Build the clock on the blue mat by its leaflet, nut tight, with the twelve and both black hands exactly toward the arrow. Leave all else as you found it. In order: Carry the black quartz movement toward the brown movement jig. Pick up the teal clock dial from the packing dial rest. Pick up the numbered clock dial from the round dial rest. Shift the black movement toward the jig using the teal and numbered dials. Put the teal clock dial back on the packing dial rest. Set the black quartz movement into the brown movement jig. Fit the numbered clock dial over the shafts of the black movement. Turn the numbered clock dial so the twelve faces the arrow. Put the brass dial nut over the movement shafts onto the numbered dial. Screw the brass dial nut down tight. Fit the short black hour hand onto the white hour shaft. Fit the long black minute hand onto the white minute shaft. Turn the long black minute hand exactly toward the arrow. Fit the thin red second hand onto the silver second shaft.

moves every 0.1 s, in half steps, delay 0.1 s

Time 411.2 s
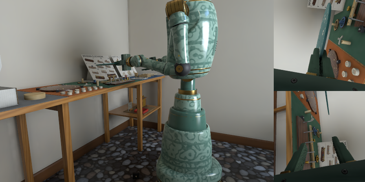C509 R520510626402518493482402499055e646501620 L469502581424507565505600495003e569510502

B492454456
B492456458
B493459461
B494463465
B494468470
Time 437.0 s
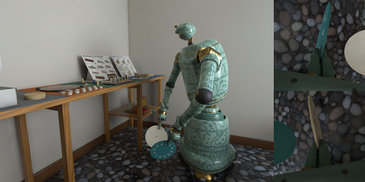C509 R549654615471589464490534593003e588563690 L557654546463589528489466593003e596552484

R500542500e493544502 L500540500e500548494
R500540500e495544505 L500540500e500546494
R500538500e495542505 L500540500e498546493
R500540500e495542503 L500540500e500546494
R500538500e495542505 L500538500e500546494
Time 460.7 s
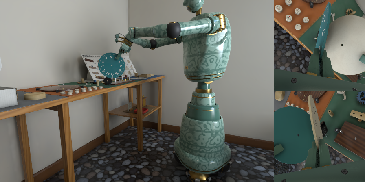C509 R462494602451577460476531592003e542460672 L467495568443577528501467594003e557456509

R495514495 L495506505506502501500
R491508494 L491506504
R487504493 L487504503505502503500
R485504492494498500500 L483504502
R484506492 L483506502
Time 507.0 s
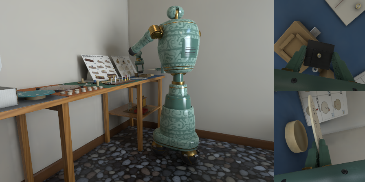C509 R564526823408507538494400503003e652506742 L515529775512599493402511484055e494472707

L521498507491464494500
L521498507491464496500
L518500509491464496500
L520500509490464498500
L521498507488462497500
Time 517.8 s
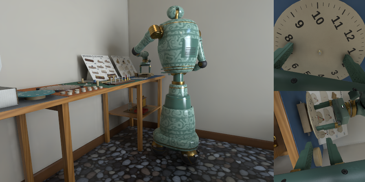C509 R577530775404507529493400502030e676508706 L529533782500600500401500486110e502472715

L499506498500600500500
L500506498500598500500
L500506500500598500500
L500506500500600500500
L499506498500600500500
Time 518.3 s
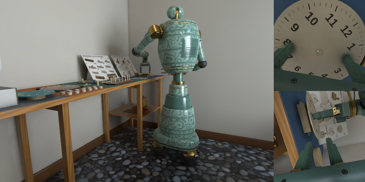C509 R577530775404507529493400502030e675508706 L529533782500600500429500571110e502472715

L499506498500592500500
L498506500500558500500
hold
hold
hold
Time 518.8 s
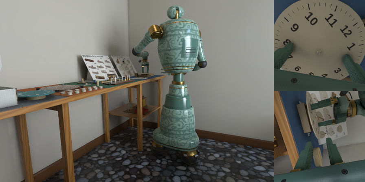C509 R576530775404507529493400502030e675508706 L529533782500600500458500591110e502473715

hold
L498506500500534500500
L498506500500562500500
L500506500500548500500
hold
hold
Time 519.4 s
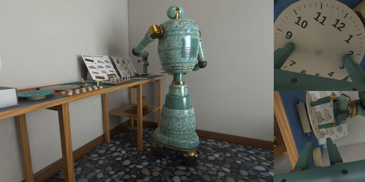C509 R576530775404507529493400502030e675508706 L529533782500600500487500599110e502473715

hold
L500506498500532500500
L500506498500560500500
L500506498500546500500
hold
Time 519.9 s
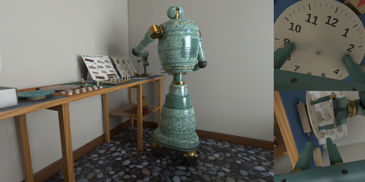C509 R576530775404507529493400502030e675508706 L529533782500600500514500599110e502473715

hold
hold
L498506500500528500500
L498506500500550500500
L499506498500536500500
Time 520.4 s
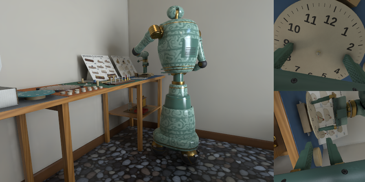C509 R577530775404507529493400502030e675508706 L529533782500600500537500593110e502473715

L499506498500514500500
hold
hold
L497486497502498500500
L491468494508496502460
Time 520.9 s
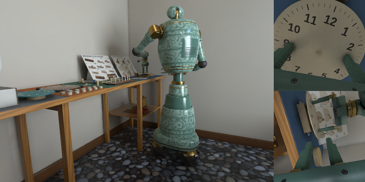C509 R576530775404507529493400502030e675508706 L529531782500600501539499592110e501473714

L480460483519490505460
L469468467529486509460
L459482457533486508473
L453490449533486506500
L444494436530482505500
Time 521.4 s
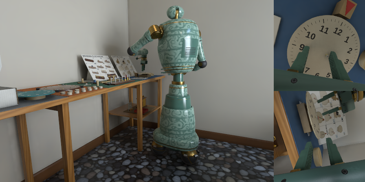C509 R576530775404507528493400502030e675508706 L519525771491596528528475593044e487473696

L438496425524480502500
L437500416509480496500
L438504412494480490500
L444512420481480487500
L454522429470482486500
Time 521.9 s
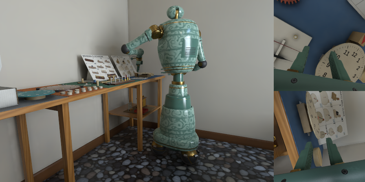C509 R576530775404507529493400502030e675508706 L503527749492596525509476597044e476467671

L468538447467484485500
L482550465466486487500
L495550480471488491500
L500540492479492493500
L501522496
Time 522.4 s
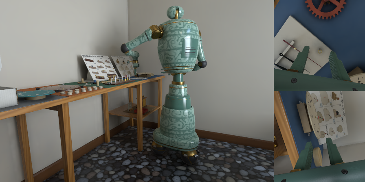C509 R576530775404507529493400502030e675508706 L499538742500600500497500600044e477469674

hold
hold
hold
L507506506500498500475
L514512510
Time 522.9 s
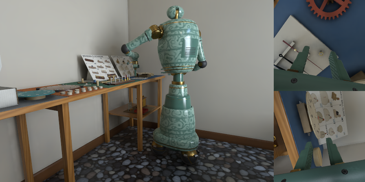C509 R576530775404507529493400502030e675508706 L500539743500600500496500600042e478469675

L515514508
L509512504500498500500
L503510503
L502508500
hold
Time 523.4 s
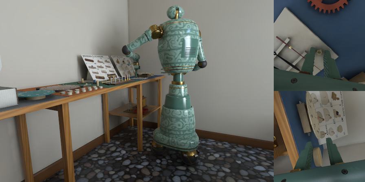C509 R576530775404507529493400502030e675508706 L502543744500600500495500600019e479471676

L500500500
L500500500500500500494
hold
hold
L500498500
L500498500500500500487
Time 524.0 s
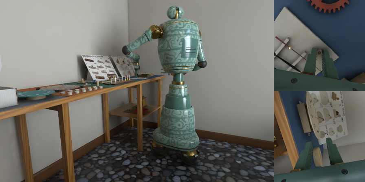C509 R576530775404507529493400502030e675508706 L502543744500600500495500600013e479472677

hold
hold
L500494500
L500486500
L500470500500492502500
L502460500500482502500
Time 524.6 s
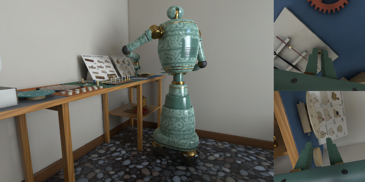C509 R576530775404507529493400502030e675508706 L502541744500600500495500600009e478470677

L503452505500472500500
L509448513500466498500
L517454523500464500500
L525466533498466500500
L531480541498466500500
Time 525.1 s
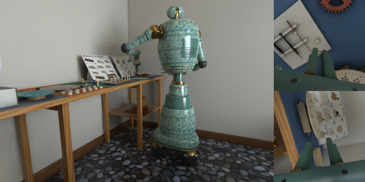C509 R576530775404507529493400502030e675508706 L504528748500600500467500594009e477466682

L532488543500464500500
L534494546502464500500
L534498546502464500500
L534500546500464500500
L534500546500464500500
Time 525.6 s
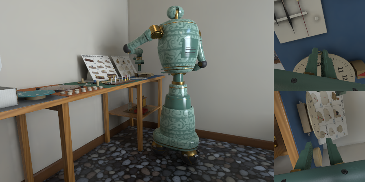C509 R576530775404507529493400502030e675508706 L513526760500600500438500578009e483467695

L534500546500464500500
L534500546500464500500e532508545
L534498546502464500500e534508544
L534500546502466500500
L532500545500466500500
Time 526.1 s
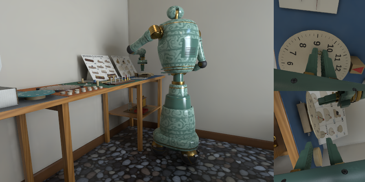C509 R576530775404507529493400502030e676508706 L523526774500600500413500550009e492468708

L532502543500466500500
L526504535502472500500
L518508525502480500500
L511506513500490500500
hold
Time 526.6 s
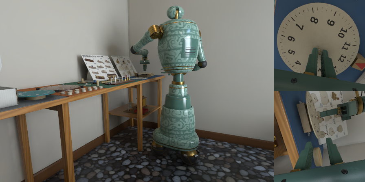C509 R576530775404507529493400502030e675508706 L529528782500600499404500530009e499468716

hold
hold
L499510498
L497520495
L499522498
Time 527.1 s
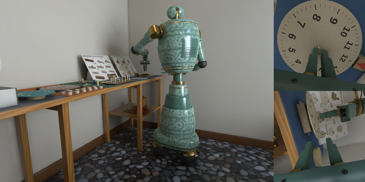C509 R576530775404507529493400502030e675508706 L529530782500600499405500530009e500469715

L499516498502500500500
L500508500
L500504500
L499504498
hold
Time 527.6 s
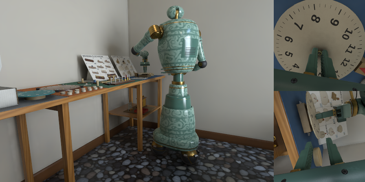C509 R576530775404507529493400502030e675508706 L529532782500600501405500530009e500470715

L501504496
L503504497
L504506499
L503504503
L497502503
L494500500
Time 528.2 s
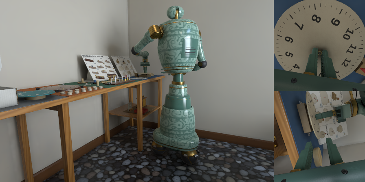C509 R576530775404507529493400502030e675508706 L529533782500600500404500530009e501471715

L495500497
L497498495
hold
L500500498500506502500
L500500500500546502500
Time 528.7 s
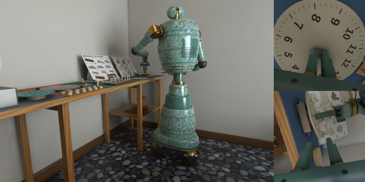C509 R576530775404507529493400502030e675508706 L529533782500600500405500531009e500471715

L500500500500580500500
L500494498500560500500
L499490498500524500500
hold
L500496500
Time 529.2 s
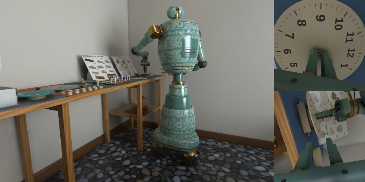C509 R576530775404507529493400502030e675508706 L529532782500600500425500566009e500471714

hold
hold
L500502500
L500506500500506500500
L499506498500544500500
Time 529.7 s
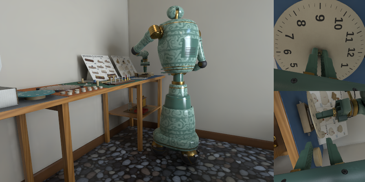C509 R576530775404507529493400502030e675508706 L529532782500600500425500566009e501471715

L500504500500586500500
L500500500500606500500
L498500500500608500500
L498500500502608500500
L500498500502608500500
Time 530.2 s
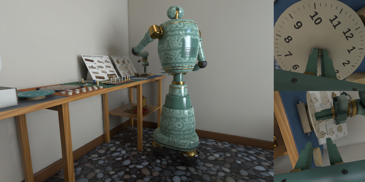C509 R576530775404507529493400502030e675508706 L529533781500600500508500600009e501472715

L500498500500608500500
L500500502500610500500
L500498502500610500500
L498498500502610500500
L500500500502610499500
